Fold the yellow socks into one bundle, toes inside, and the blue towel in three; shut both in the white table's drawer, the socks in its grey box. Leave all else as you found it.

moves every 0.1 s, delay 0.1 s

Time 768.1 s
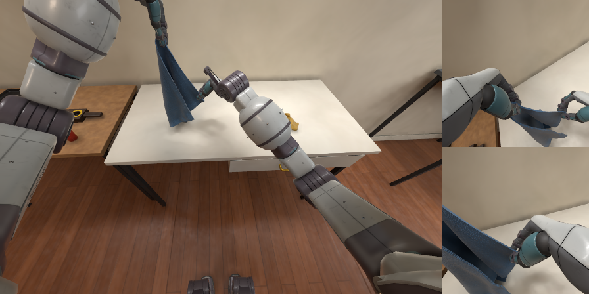C554 R474609410430569519527500596000t522548654i530569655m506567655e578623299 L443552412500600499504499400000t522450654i531434655m508437655e385567316

Rt500504499i500494499m500494500
Rt501518494i499487495m500495497
Rt503532487i499478491m501491494
Rt505544479i498471486m501488492
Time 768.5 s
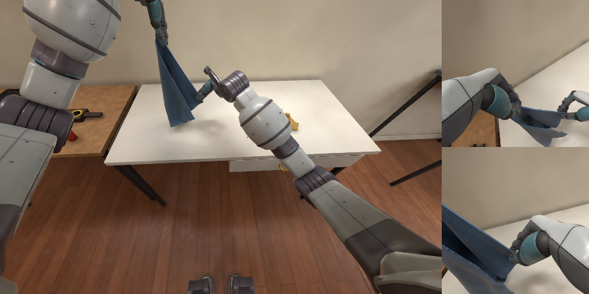C554 R474609410430569519527500596000t522547655i530566656m506563655e578624299 L443552412500600499504499400000t522450654i531434655m508437655e385567316

hold
Ri494474488
R504492502500499497500i496473487 L496498501500500499500
R512476506499496490500 L487494502500500496500
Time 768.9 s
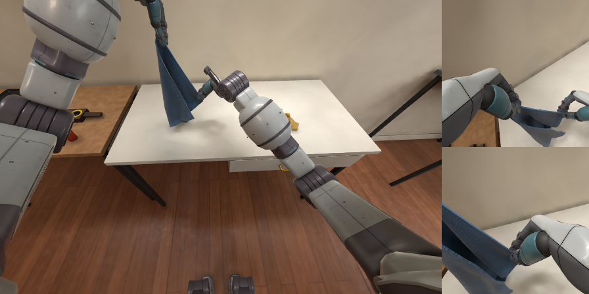C554 R474609410430569519527500596000t521550654i531565655m505562654e578624299 L443552412500600499504499400000t522450654i531434655m508437655e385567316

R517460510498494484500 L480491504501500493500
R519453511498493481500 L477492505501500492500
R517453510498493480500t505541481e506446538 L478495505500500492500
R515451510498493480500e503444537 L480495505500500492500
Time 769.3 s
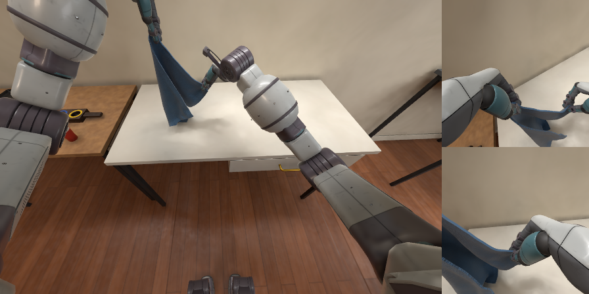C554 R481596413443581513520498598000t521550654i531565655m505562653e581610310 L437549413508600500504500400000t522450654i531434655m508437655e382568314

R514449510498493481500e497443534 L483496505501499492500
R512449509498493481500e492443531 L486498505501499492500
R509447509498493481500e488440528 L487498505501500492500
R506447509498493481500e484439526 L489500505501500492500
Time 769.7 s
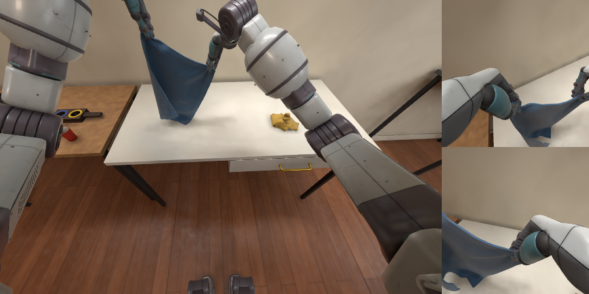C554 R488576417466594506509497600000t521551654i531565656m505562653e580586324 L430547415520598501505500400000t522450654i531434655m508437655e380569312

R503446509498493481500 L491501506501500492500
R502447509498493481500 L493502506500500492500
R501455507499494484500 L496502505500500493500
R501475504
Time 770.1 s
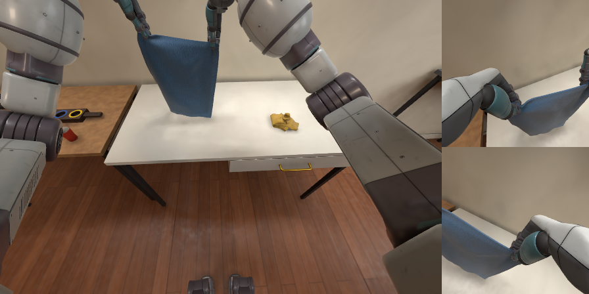C554 R491554420492600501499499600000t521552654i531565656m505562653e573561334 L427548418531595501504500400000t522450654i531434655m508437655e379572311

R500495501500499497500
hold
hold
hold
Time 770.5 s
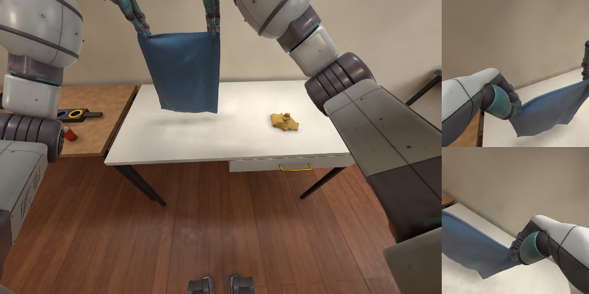C554 R491548421500600500496500600000t521552654i531565656m505562653e570554336 L427548418534594501504500400000t522450654i531434655m508437655e379573310

hold
R499500500 L498500500
hold
hold
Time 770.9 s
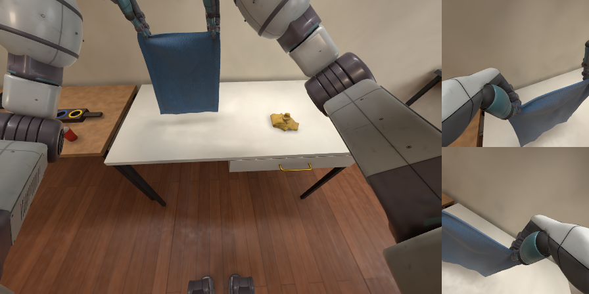C554 R491548421500600500496500600000t521552654i531565656m505562653e570555336 L426548418534594501504500400000t522450654i531434655m508437655e379572310

hold
hold
hold
hold
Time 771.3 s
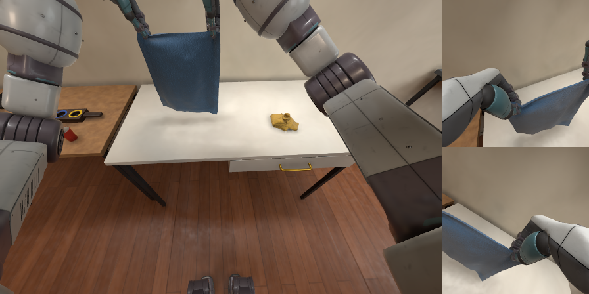C554 R491548421500600500496500600000t521552654i531565656m505562653e570555336 L426548418534594501504500400000t522450654i531434655m508437655e379572310

hold
hold
hold
hold
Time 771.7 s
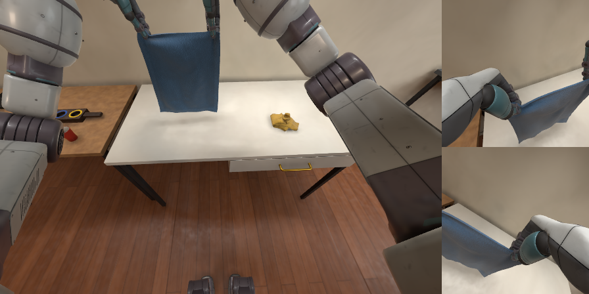C554 R491548421500600500496500600000t521552654i531565656m505562653e570555336 L426548418534594501504500400000t522450654i531434655m508437655e379572310

hold
hold
hold
hold
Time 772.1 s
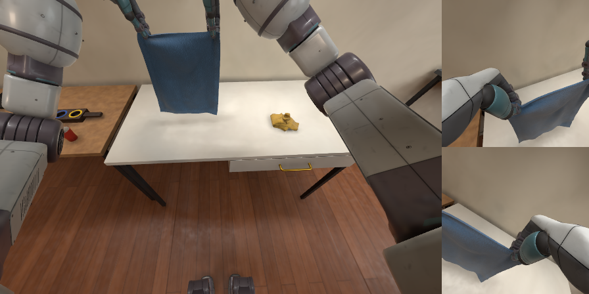C554 R491548421500600500496500600000t521552654i531565656m505562653e570555336 L426548418534594501504500400000t522450654i531434655m508437655e379572310

hold
hold
hold
hold
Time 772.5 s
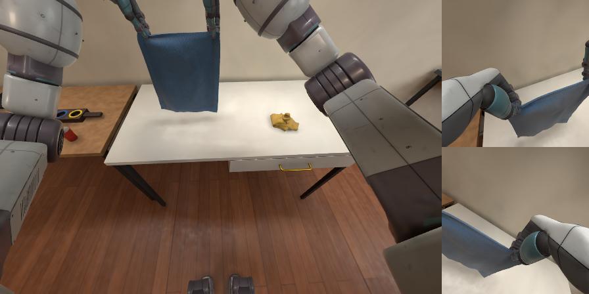C554 R491548421500600500496500600000t521552654i531565656m505562653e570555336 L426548418534594501504500400000t522450654i531434655m508437655e379572310

hold
hold
hold
hold
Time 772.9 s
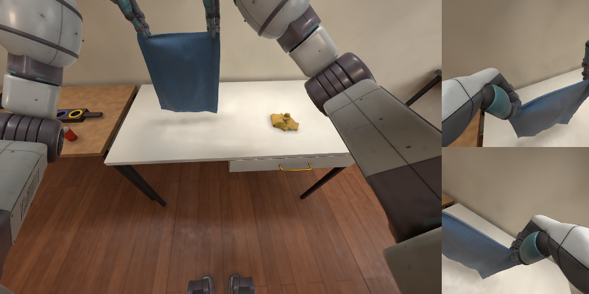C554 R491548421500600500496500600000t521552654i531565656m505562653e570555336 L426548418534594501504500400000t522450654i531434655m508437655e379572310

hold
hold
hold
hold
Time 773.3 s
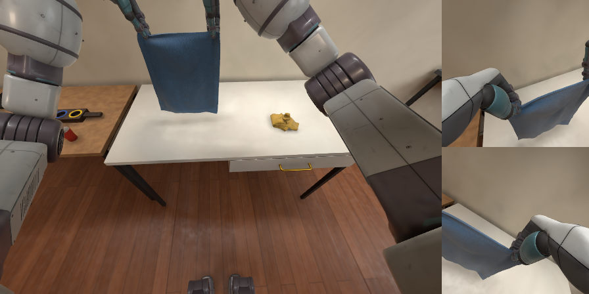C554 R491548421500600500496500600000t521552654i531565656m505562653e570555336 L426548418534594501504500400000t522450654i531434655m508437655e379572310

hold
hold
hold
hold
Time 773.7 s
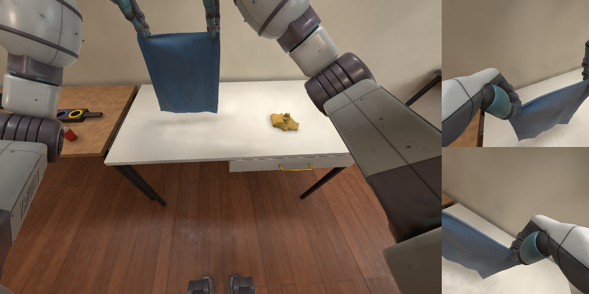C554 R491548421500600500496500600000t521552654i531565656m505562653e570555336 L426548418534594501504500400000t522450654i531434655m508437655e379572310

hold
hold
hold
hold
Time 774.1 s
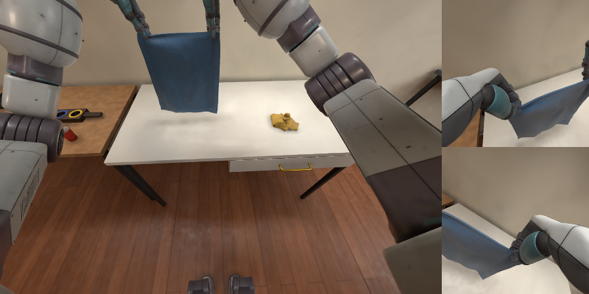C554 R491548421500600500496500600000t521552654i531565656m505562653e570555336 L426548418534594501504500400000t522450654i531434655m508437655e379572310

hold
hold
hold
hold
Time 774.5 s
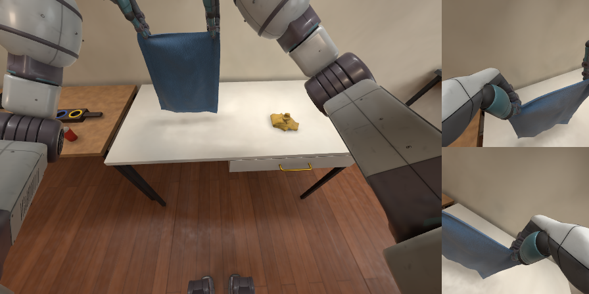C554 R491548421500600500496500600000t521552654i531565656m505562653e570555336 L426548418534594501504500400000t522450654i531434655m508437655e379572310

hold
hold
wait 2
B499499500
B495495500
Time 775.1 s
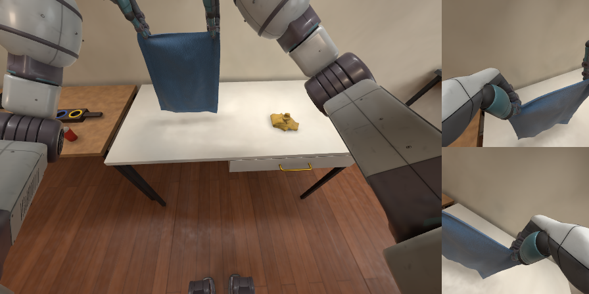C554 R491548421500600500496500600000t521552654i531565656m505562653e570555336 L426548418534594501504500400000t522450654i531434655m508437655e379572310

B488489500
B480482500
B473476501
R504497496 B468471501
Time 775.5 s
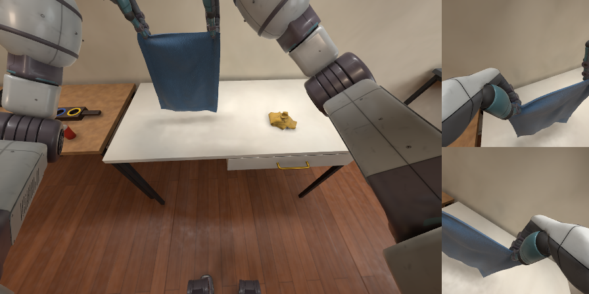C554 R491549421500600500496500600000t521552654i531565656m505562653e571554334 L426549418534594501504499400000t522450654i531434655m508437655e380572309

B464468501
B461465501
B460464501
B460464501
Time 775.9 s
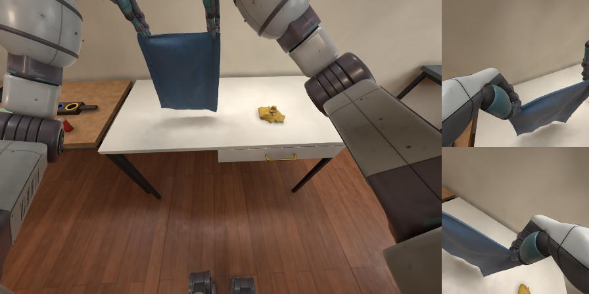C554 R491548421500600500496500600000t521552654i531565656m505562653e570555335 L426548418534594501504500400000t522450654i531434655m508437655e379572310

B462465500
B465468500
B469472501
B474477501
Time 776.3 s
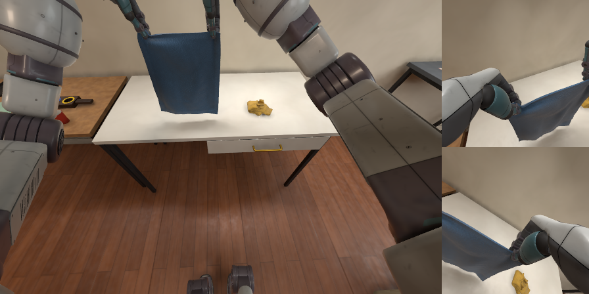C553 R491548421500600500496500600000t521552654i531565656m505562653e569555336 L426548418534594501504500400000t522450654i531434655m508437655e378573311

B480482501
B488489500
L498501502500500500500
L498502503
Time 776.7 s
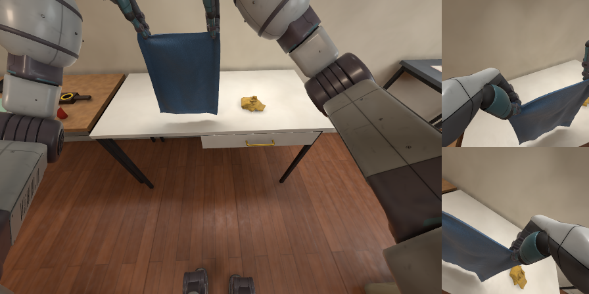C553 R491548421500600500496500600000t521552654i531565656m505562653e569555336 L426548418534594502505500400000t522450654i531434655m508437655e378573311

hold
hold
hold
hold
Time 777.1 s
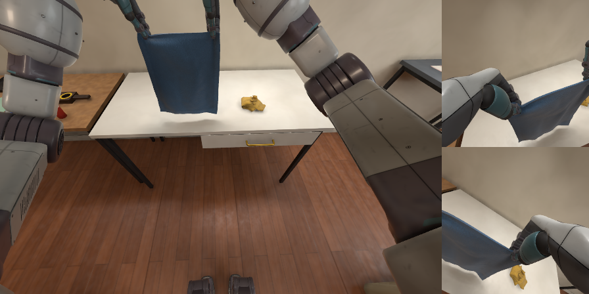C554 R491549421500600500496500600000t521552654i531565656m505562653e570555335 L426549418534594501505500400000t522450654i531434655m508437655e379572310

hold
hold
hold
hold
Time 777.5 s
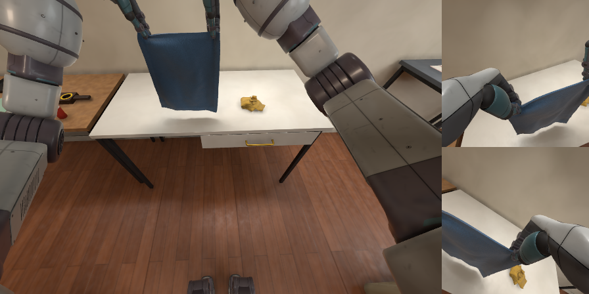C554 R491548421500600500496500600000t521552654i531565656m505562653e569555336 L426548419534594502505500400000t522450654i531434655m508437655e379573310

hold
hold
hold
hold
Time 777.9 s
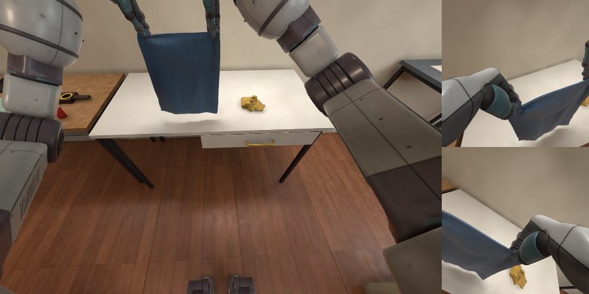C554 R491548421500600500496500600000t521552654i531565656m505562653e570555336 L426548418534594501505500400000t522450654i531434655m508437655e379572310

hold
hold
hold
hold
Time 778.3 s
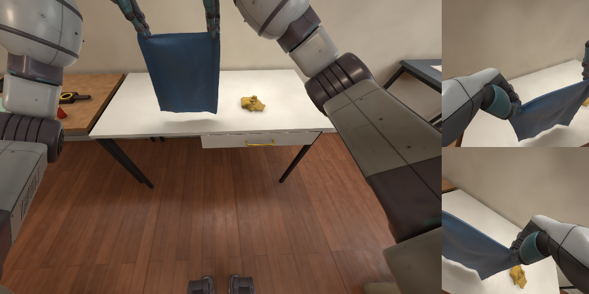C554 R491548421500600500496500600000t521552654i531565656m505562653e570555335 L426548418534594501505500400000t522450654i531434655m508437655e379572310

hold
L500500500
hold
hold
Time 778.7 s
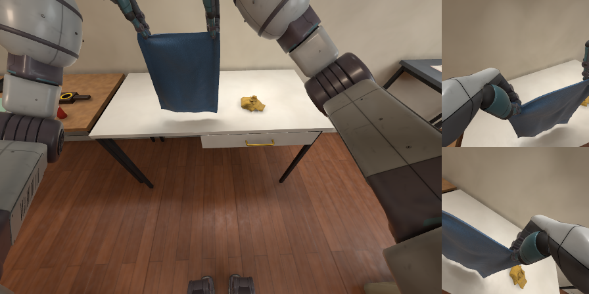C554 R491548421500600500496500600000t521552654i531565656m505562653e570555336 L426548418534594502505500400000t522450654i531434655m508437655e379573310

hold
hold
hold
hold
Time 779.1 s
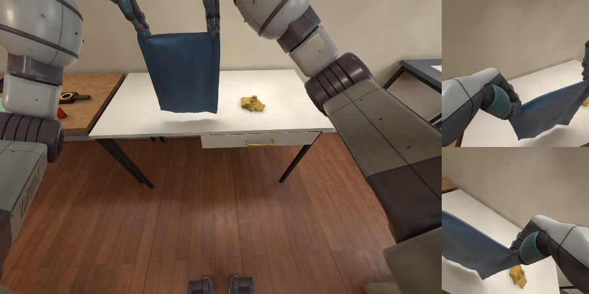C554 R491548421500600500496500600000t521552654i531565656m505562653e570555336 L426548418534594501505500400000t522450654i531434655m508437655e379573310

hold
hold
hold
hold
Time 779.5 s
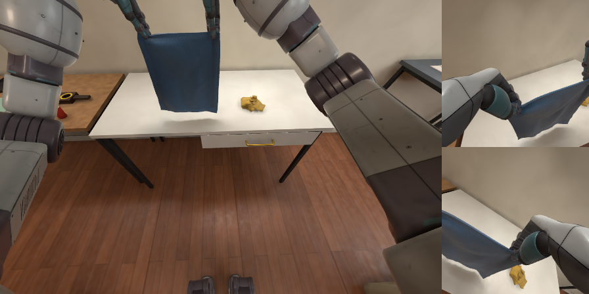C554 R491548421500600500496500600000t521552654i531565656m505562653e570555335 L426548418534594501505500400000t522450654i531434655m508437655e379573310

hold
hold
hold
hold
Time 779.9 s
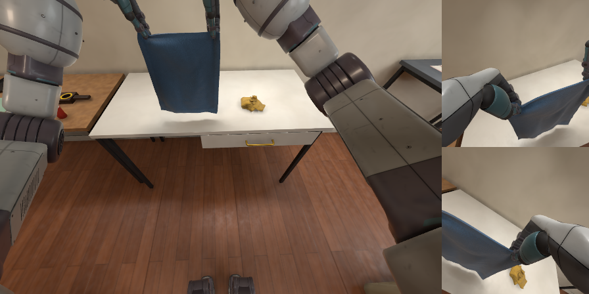C554 R491548421500600500496500600000t521552654i531565656m505562653e570555336 L426548418534594501505500400000t522450654i531434655m508437655e379573310

hold
hold
hold
hold
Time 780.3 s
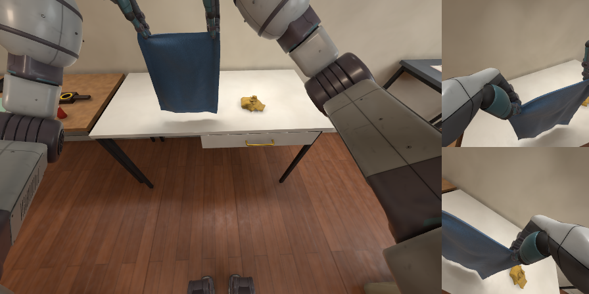C554 R491548421500600500496500600000t521552654i531565656m505562653e570555336 L426548418534594501505500400000t522450654i531434655m508437655e379573310

hold
hold
R480506498 L481506498
R460512495e479496503 L462512496
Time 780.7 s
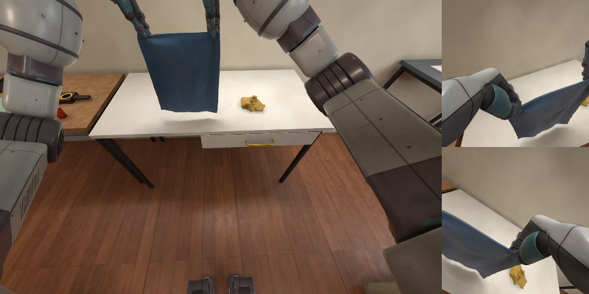C554 R491548421500600500496500600000t521552654i531565656m505562653e570555336 L426548418534594501505500400000t522450654i531434655m508437655e379573310

R447516493e481484504 L449516495
R448514493e483479504 L449515495
R456517492e479492503 L458517493
R465520491e479505501 L467518492
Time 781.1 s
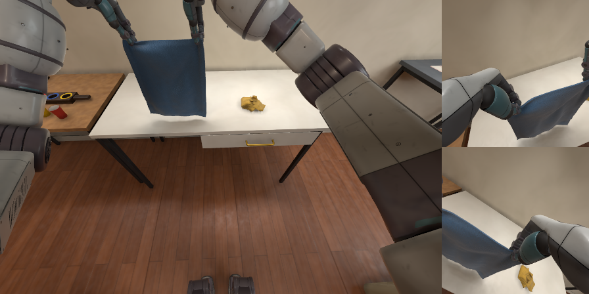C554 R473554420501600500496500600000t521552654i531565656m505562653e562550337 L409554417534594501504500400000t522450654i531434655m508437655e372575304

R478524487 L479524488
R488526483501500501500 L488526483
R496526476 L496527476501500500500
R500523470502500500500 L500523470502500500500
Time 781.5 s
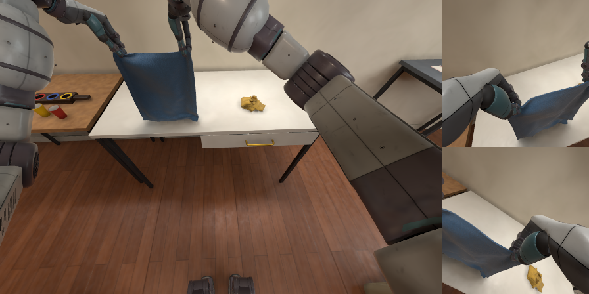C554 R462564414500600501496499600000t521552654i531565656m505562653e557555337 L398563412534594502505500400000t522450654i531434655m508437655e365581295

R503519466503500500500 L502519466503500500500
R503519464503500500500e518518495 L502518464503500500500
R503518465502500500500e517516495 L502518464503500500500
R502519466502500500500e514516495 L502520466503500500500
